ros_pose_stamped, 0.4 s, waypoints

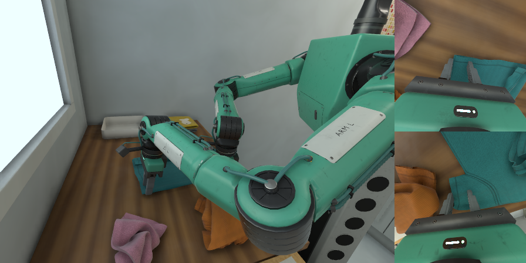R 417 173 800, 0 0 -100, 17 -99 0, 35. L 650 261 800, 12 8 -99, 57 -82 0, 35. Base. Camera 439 717 1227, 13 -90 -41, -98 -17 8
right_pose: {position: {x: 0.4172, y: 0.1730, z: 0.8005}, orientation: {x: -0.996, y: -0.085, z: -0.002, w: 0.001}}
right_gripper: {position: 0.0346}
left_pose: {position: {x: 0.6496, y: 0.2611, z: 0.8000}, orientation: {x: -0.952, y: -0.297, z: -0.071, w: 0.022}}
left_gripper: {position: 0.0352}
base: {forward: 0.0000, left: 0.0000, turn_left: 0.000}

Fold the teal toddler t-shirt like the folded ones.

right_pose: {position: {x: 0.4173, y: 0.1729, z: 0.7968}, orientation: {x: -0.996, y: -0.086, z: -0.003, w: 0.001}}
left_pose: {position: {x: 0.6499, y: 0.2611, z: 0.7967}, orientation: {x: -0.952, y: -0.297, z: -0.071, w: 0.022}}
base: {forward: 0.0001, left: -0.0001, turn_left: -0.001}
